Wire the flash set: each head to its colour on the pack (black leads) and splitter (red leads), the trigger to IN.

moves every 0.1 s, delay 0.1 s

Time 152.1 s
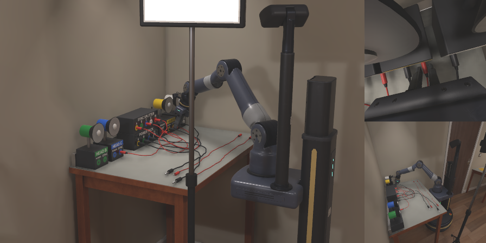C514 R492687943466593517546500589018e554598868

R500481495
R500471489500498500500
R501464480500496500500
R501462466500491500500
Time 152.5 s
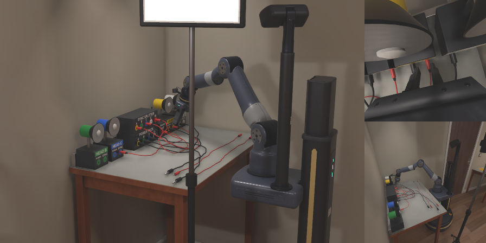C514 R492678940466593516544500590028e555594865

R501464454500487500500
R500471446500484500500
R499477441500483500500
R499483438499482500500
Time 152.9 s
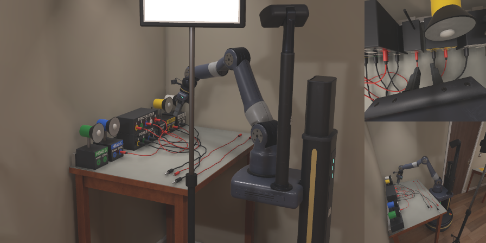C514 R492664919463593510525500597028e561582851

R499487437499482500500
R498491436500482499500
R498493435500482500500
R498495436499482500500
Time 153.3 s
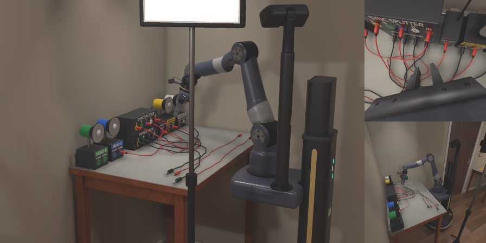C514 R491658891463593500498499600028e567574836

R499496436499482500500
R499498437499483500500
R498499436500482500500
R498501436500482500500
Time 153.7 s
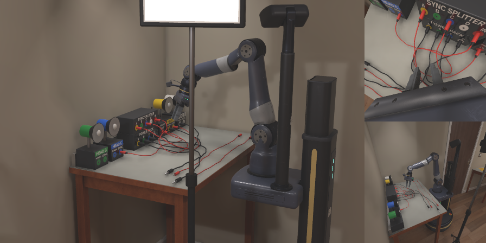C514 R490657863464593490472500596028e574570824

R498502436499482500500
R498503437499482500500
R499505437499482500500
R499507437499482500500
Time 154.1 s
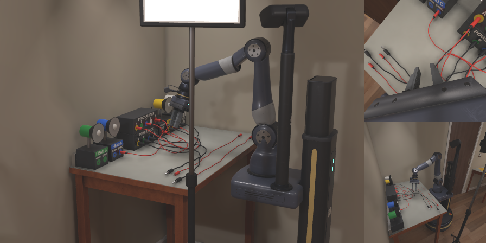C514 R489658838468593481449500586028e579568816

R498509437499482500500
R498513438500483500500
R499517439500482500500
R499523443499482500500
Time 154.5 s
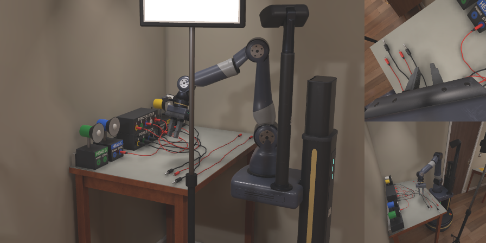C514 R489663807475593473426499567028e578568813

R499528448499483500500
R499532460499486500500
R499534473499489500500
R500530486499494500500
